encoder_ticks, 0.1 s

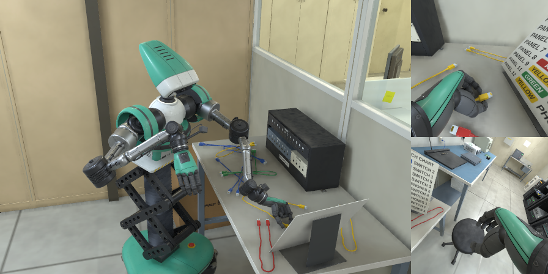R joints 54 71 -18 123 -123 102 -106, 486 -343 1051, 13 15 -98, 77 -64 0, 40, tips 15 19 124, 21 74 125, 4 74 125, -13 75 122, -28 77 109. L joints 84 1 -107 54 -151 70 -22, 702 3 777, 60 -25 -76, -42 -91 -3, 14, tips 16 -26 125, 15 -67 126, 7 -43 73, -10 -40 63, -21 -39 57. Torso joints 210. Base. Camera 1208 -1278 1776, -54 74 -41, 81 59 0
2663,2853,1839,3453,645,3212,845,40,15,19,124,21,74,125,4,74,125,-13,75,122,-28,77,109,3006,2056,832,2659,331,2845,1793,14,16,-26,125,15,-67,126,7,-43,73,-10,-40,63,-21,-39,57,210,0,0,2048

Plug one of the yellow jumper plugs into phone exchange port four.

2664,2853,1839,3454,645,3213,846,40,15,19,124,21,74,125,4,74,125,-13,75,122,-28,77,109,3024,2090,833,2730,332,2876,1805,14,16,-26,125,15,-67,126,7,-44,74,-10,-40,64,-21,-39,58,210,0,0,2048
